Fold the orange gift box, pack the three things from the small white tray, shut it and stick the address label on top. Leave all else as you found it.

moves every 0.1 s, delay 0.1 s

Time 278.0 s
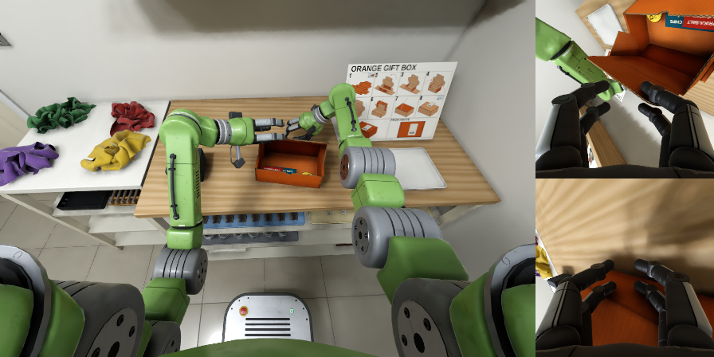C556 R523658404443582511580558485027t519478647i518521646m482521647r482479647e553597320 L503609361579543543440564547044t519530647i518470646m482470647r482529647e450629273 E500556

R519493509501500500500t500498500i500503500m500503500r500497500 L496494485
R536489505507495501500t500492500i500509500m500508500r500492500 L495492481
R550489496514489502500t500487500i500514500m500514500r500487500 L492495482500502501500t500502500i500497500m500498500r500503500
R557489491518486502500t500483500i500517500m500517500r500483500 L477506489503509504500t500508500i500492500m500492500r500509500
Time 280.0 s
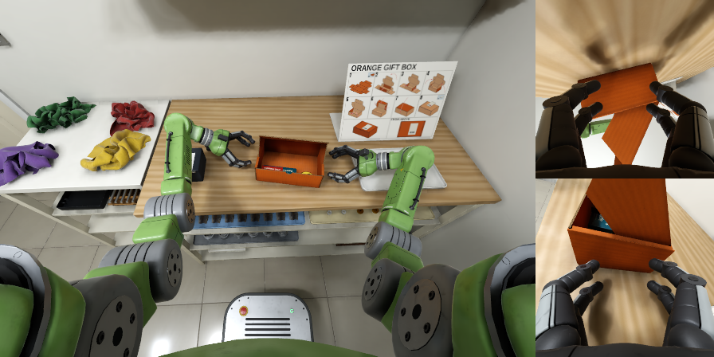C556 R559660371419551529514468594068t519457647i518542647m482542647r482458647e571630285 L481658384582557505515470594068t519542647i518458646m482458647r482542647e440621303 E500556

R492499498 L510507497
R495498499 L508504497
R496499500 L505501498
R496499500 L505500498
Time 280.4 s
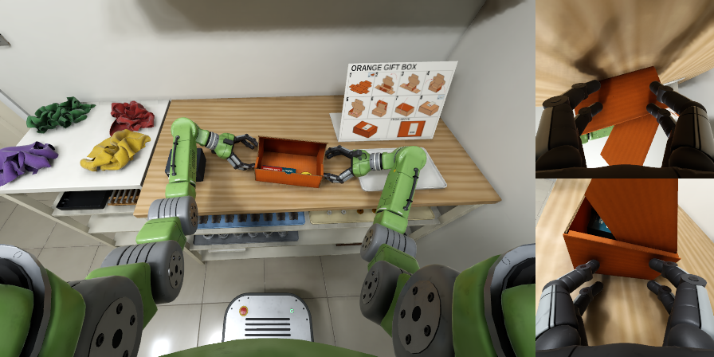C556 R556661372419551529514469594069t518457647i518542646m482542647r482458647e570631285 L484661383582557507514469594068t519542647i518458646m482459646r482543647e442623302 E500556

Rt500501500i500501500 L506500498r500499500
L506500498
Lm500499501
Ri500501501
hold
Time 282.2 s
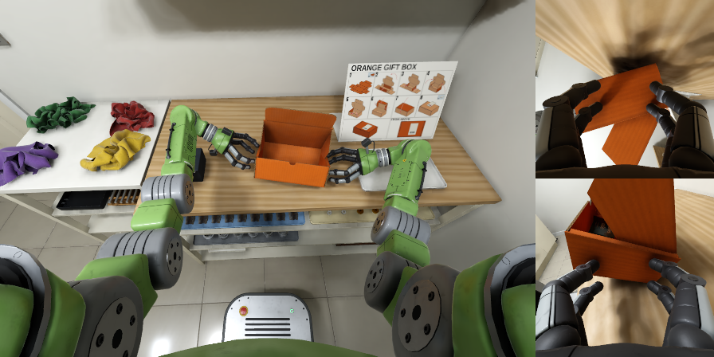C556 R556653364408539506514518597068t519458647i518542647m482542647r482458647e576621293 L484651375585549479513519597068t519542647i518458646m482458647r482543647e440609312 E500556

R493496494490500503500 L505497492490499498500e501498505
R493496494490501503500 L505497492491499499500r500499500e501495505
R493497494491501503500 L505497492491500499500e502494505
R494497494492500502500 L505497492492500499500m500498501e502494505
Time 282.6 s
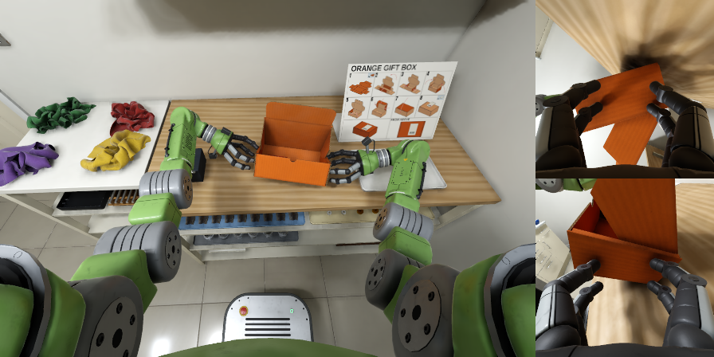C556 R555653361406534501513532594068t519459646i518543647m482542647r482458647e576619294 L484651373586544474512532594068t519542647i518458646m482459646r482543647e440608313 E500556

R494498495492500502500 L505499492493499499500
R494496496493500502500t500500501 L505497493494499499500
R494498496495500501500 L505499494496500500500m500497501
Rt500499500 Lr500498500
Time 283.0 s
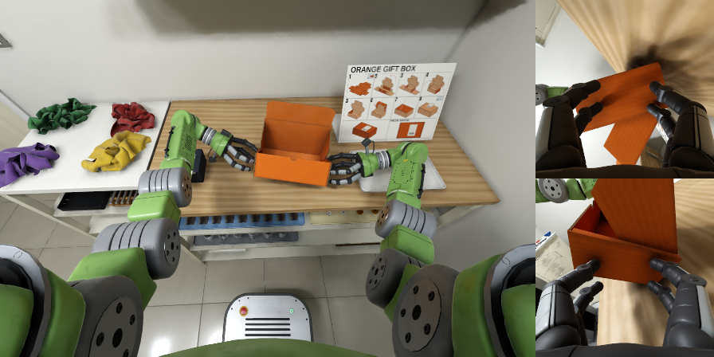C556 R555653360405531498511541590068t519459647i518543647m482542647r482458647e577617295 L484650371587540471511542590068t519542647i518458646m482458646r482543646e439608314 E500556

Ri500499500 L505499497
R494499499
Lm500498501r500498501
Lr500499501
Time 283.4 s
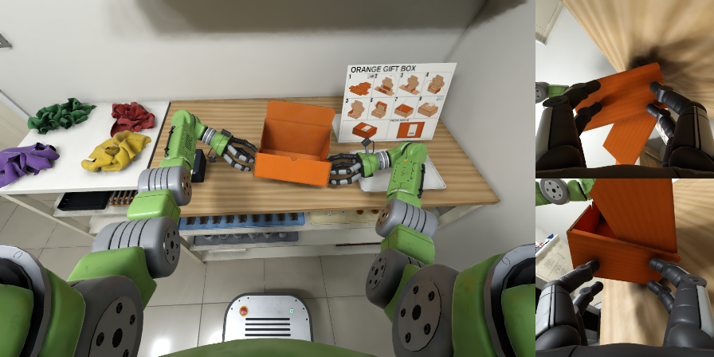C556 R555653360405531498512542590069t518458646i518542646m482542647r482458647e577617295 L484651371587540471511542590068t519542647i518458646m482457646r482542646e439607314 E500556

R495498499501500499500e498498501 L505499498501501500500e503501501
R495499501504500498500t501500501e497499501 L505500499505501500500
R495501503508500497500e497503500 L505500502509502501500m500499501e505504499
R496502506512499495500 L505501504513502502500e505505498
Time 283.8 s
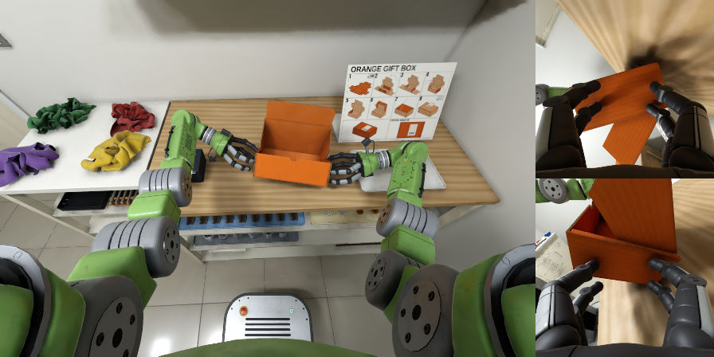C556 R555653361406533500512536592069t518457647i518542646m482542647r482458647e577616294 L484651372587542472512536592068t519542647i518458646m482457647r482542646e439609314 E500556

R496502507515499494500 L506502505516502503500e506507494
R496503508516500493500 L506503505518502503500r500500501e506510491
R496504508516501493500 L506503506518502503500
R495505508516501493500 L506506506518501503500m500499501
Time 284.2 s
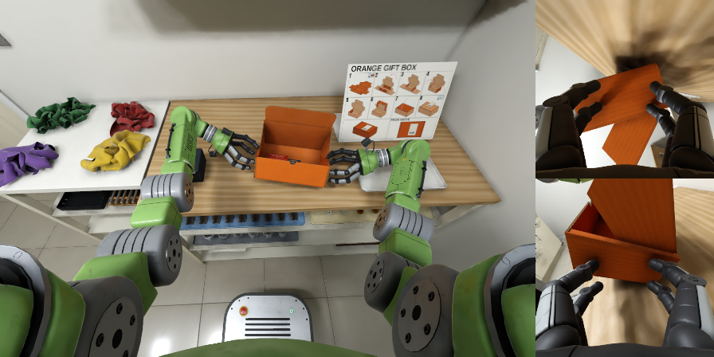C556 R556654365409541508514511598069t518457647i518541646m482542647r482458647e575621292 L484652376584552482514511598068t519542647i518458646m482458647r482542647e441611311 E500556

R495505508516501493500i500501501 L505507506518501503500
R495506508516501493500t500501500 L505509506517500502500
R494507508516501492500t500502500i500502501 L505510506517500501500
R494507507515501492500 L505511505517500501500m500499500
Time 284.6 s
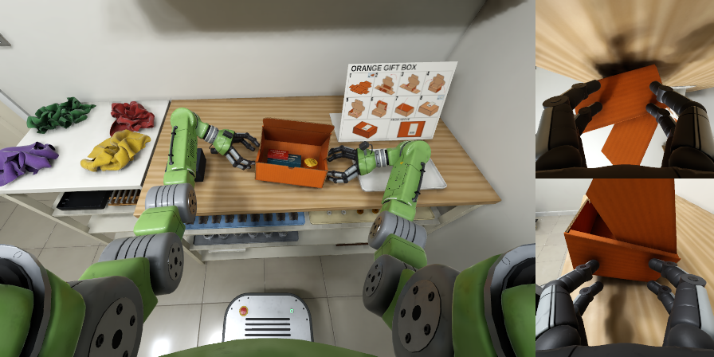C556 R556658369414547519514486598068t518457647i518542647m482542647r482458647e573626289 L484656380582557495514487598068t519542647i518458646m482457647r482542647e441618306 E500556

R494506506513501493500 L505510505515500501500
R494506505510501495500 L505509503511500501500
R494506504508501496500t501501500 L505508502509499501500
R494505503506500497500 L505507501507500501500
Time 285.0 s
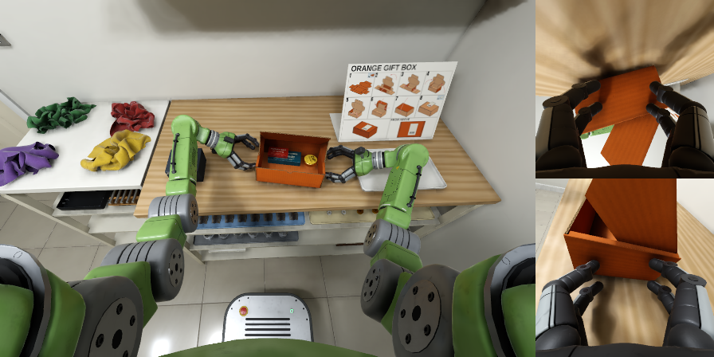C556 R557660371417550526514473595068t518458647i518542647m482542647r482458647e571629286 L484660382582558505514473595068t519542647i518458646m482457647r482542647e442623302 E500556

R494503502505500498500i500502500 L505505500505500500500r500501500
R494501501
hold
hold
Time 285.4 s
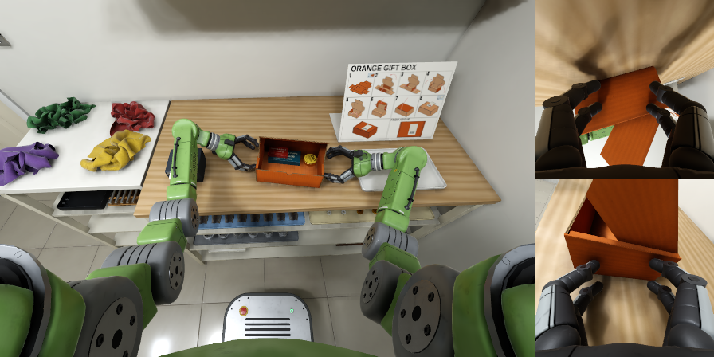C556 R557661371418550528514469594069t518458646i518543646m482542647r482458647e571630286 L484661383582557507513469594068t519542647i518458646m482458646r482542646e442624302 E500556

R500498500i500501501 L497493498
R506496499 L491485497499498500500t500497499i500503500m500503500r500497500
R511494498500500499500 L488480492491492501500t500492500i500508500m500509500r500491500
R513493497498501499500t500503500i500498500m500497500r500503500 L490480485481486501500t500488500i500512500m500512500r500488500
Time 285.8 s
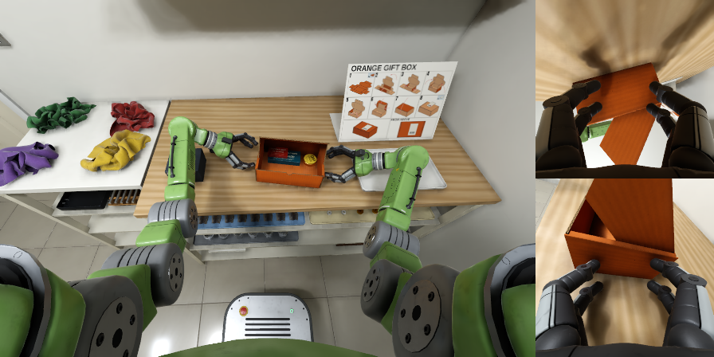C556 R559660371418550528513469594069t519458647i518544647m482542647r482458647e572629286 L482656381581558508509474596063t519539647i518460646m482460647r482540647e441624300 E500556

R512487500487508500500t500508500i500492500m500492500r500508500 L492481482476482500500t500499500i500502500m500502500r500498500
R510480505476516501500t500512500i500489500m500488500r500512500 L492481482475481500500t500494499i500510499m500509499r500491499
R508476507470520502500t500512500i500488500m500488500r500512500 L491481483475481500500t500497500i500503500m500504500r500496500
R506476507469521502500t500512500i500488500m500488500r500512500 L492481483475481500500t500494499i500506499m500507499r500494499
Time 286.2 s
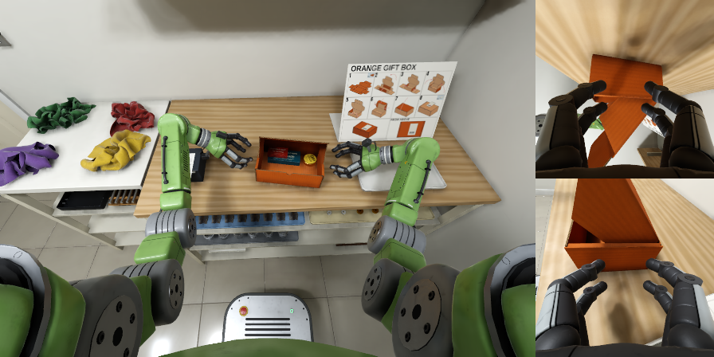C556 R564653373422557528532497595049t519469647i518534647m482532647r482468647e574624289 L478648375578562509481508598046t519532646i518470646m482469646r482531646e441625294 E500556

R505476509470522501500t500505500i500487500m500489500r500511500 L493483481475481500500t500490498i500512497m500513497r500487497
R503475511470523501500t500505500i500494500m500494500r500506500 L495484480476481499500t500499500i500500501m500500501r500500501
R498473516470524501500t500503500i500494500m500495500r500504500 L499486477476480498500t500502501i500497501m500497501r500503501e501502486
R493473520470524501500t500506499i500494498m500495498r500505498 L501489474476480497500i500494502r500506502
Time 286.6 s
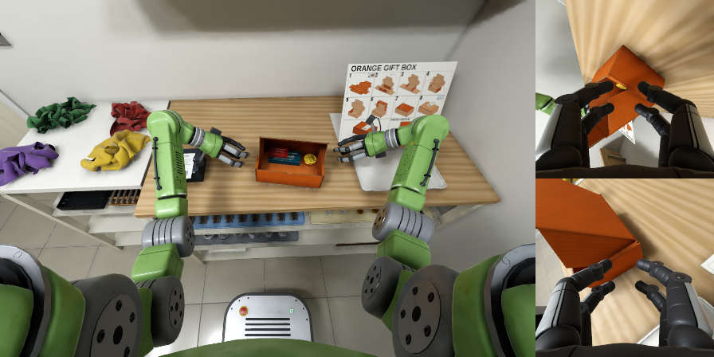C556 R565644379430567524560537571031t519477647i518524647m482523647r482477647e574614295 L476642367576565510455540580039t519528646i518473646m482473646r482527646e441626288 E500556

R491472522471524500500t500502500i500497499m500498500r500502500 L502491473476480496500
R489473521472524499500e495468526 L502491473476480496500e501501490
R480474516474524499500e496484516 L502490472477480497500e503499479
R468477510474524499500 L502490472477480496500
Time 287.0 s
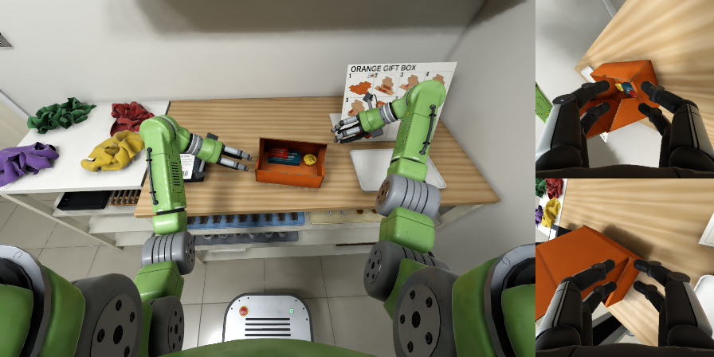C556 R560633387437576518577558527025t519479647i518521646m482521647r482479647e572603305 L477639355575565511438564545043t519530647i518471647m482470647r482529647e443628278 E500556

R456479504475523498500 L503490472477479496500
R448484499478520497500 L502492474478481496500
R445496495486513498500 L501495483486488497500
R448507492
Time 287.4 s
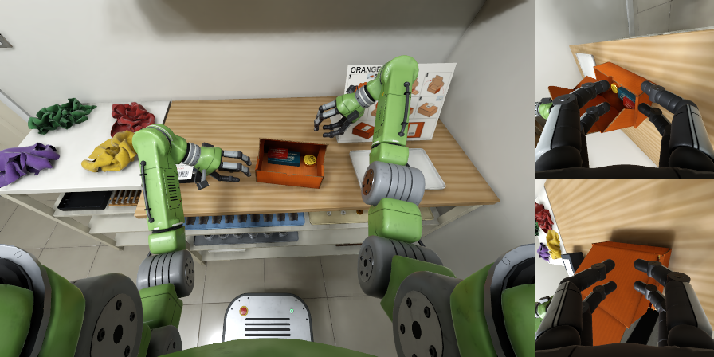C556 R540628388443582510581558487026t519479647i518521646m482521647r482479647e561597309 L478636346575565513434575509043t519530647i518471647m482470647r482529647e444627269 E500556

R466514489
R487513488
R498513486 L501499499
R500513485
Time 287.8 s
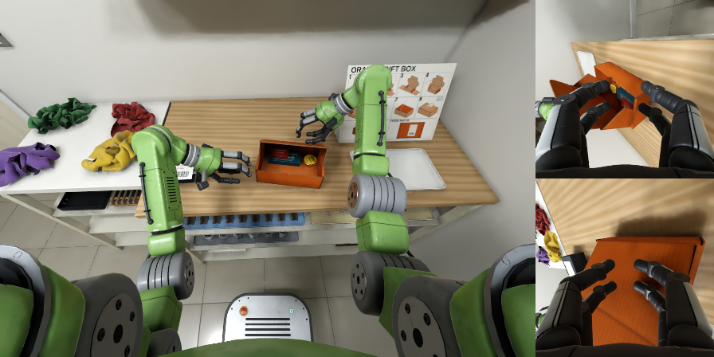C556 R531635383443582510581558486026t519479647i518521646m482520646r482479647e556604303 L479636346575565512434575508043t519530647i518471647m482470647r482529647e444627269 E500556

R499515486
R499515488m500502500 L502500498
R498517489m500503500 L516502497
R499517491 L532504495501500500500
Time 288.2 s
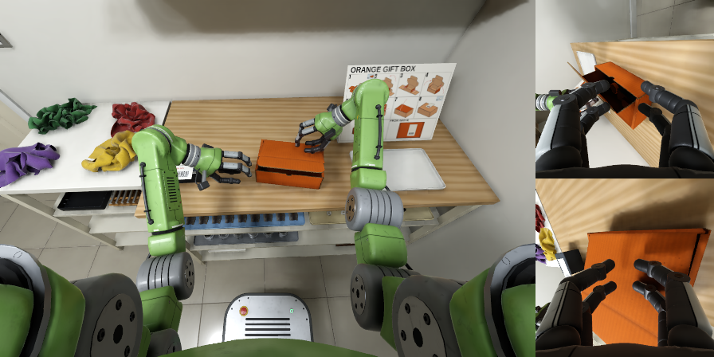C556 R531641379443582510581558486026t519479647i518521646m482519646r482479647e556609298 L481636346575565512434575508043t519530647i518471647m482470647r482529647e445627268 E500556

R499514494m500504501 L541504493502500500500
R500509496 L542504492
R500507497m500505502 L542504493502500499500
R500507497 L541505493502500499500
